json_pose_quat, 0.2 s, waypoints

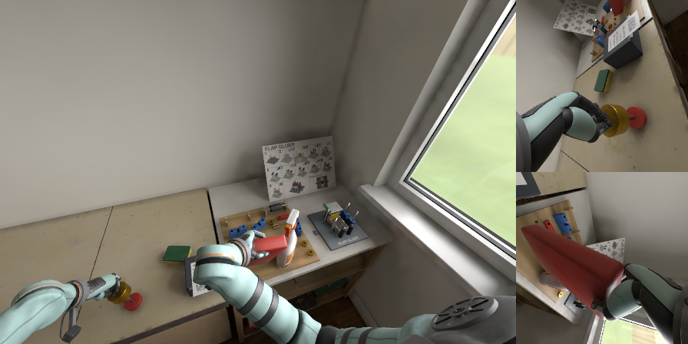R 357 -168 977, -19 -67 -72, 95 -31 4, 0, tips 11 31 103, 16 43 104, 3 42 102. L 473 284 831, 12 21 -97, -65 76 8, 0, tips 10 -43 100, 18 -42 103, 3 -48 104. Base. Head -22 36. Camera 94 -31 1486, 73 -30 -62, -37 -93 2
{"right": {"position": [0.357, -0.168, 0.977], "rotation": [0.233, 0.757, 0.537, -0.291], "gripper": 0.000, "thumb": [0.011, 0.031, 0.103], "index": [0.016, 0.043, 0.104], "middle": [0.003, 0.042, 0.102]}, "left": {"position": [0.473, 0.284, 0.831], "rotation": [0.094, -0.340, 0.932, 0.078], "gripper": 0.000, "thumb": [0.010, -0.043, 0.100], "index": [0.018, -0.042, 0.103], "middle": [0.003, -0.048, 0.104]}, "base": [0.000, 0.000, 0.000], "head": [-0.383, 0.627]}

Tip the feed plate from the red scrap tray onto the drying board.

{"right": {"position": [0.357, -0.168, 0.978], "rotation": [0.234, 0.757, 0.536, -0.289], "thumb": [0.012, 0.060, 0.087], "index": [0.016, 0.029, 0.098], "middle": [0.005, 0.031, 0.096]}, "left": {"position": [0.473, 0.284, 0.830], "rotation": [0.093, -0.340, 0.932, 0.078], "thumb": [0.014, -0.047, 0.099], "index": [0.017, -0.039, 0.102], "middle": [0.003, -0.044, 0.103]}, "head": [-0.381, 0.628]}
